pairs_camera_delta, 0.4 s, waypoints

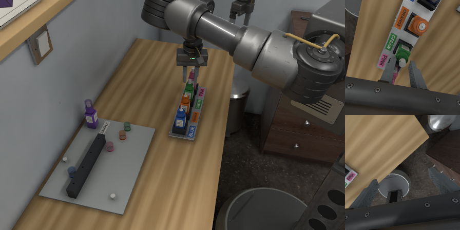R 292 -387 1323, -3 73 68, 68 -49 55, 110. L 67 -139 1153, -3 73 68, -100 -1 -3, 29. Base. Camera 815, 3 -73 -68

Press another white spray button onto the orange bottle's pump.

R: position x=+0 y=+0 z=+0 | L: position x=-19 y=+2 z=-48 rotation rx=+0.0 ry=+0.3 rz=+0.3 | base forward=+0 left=+0 turn_left=+0.0
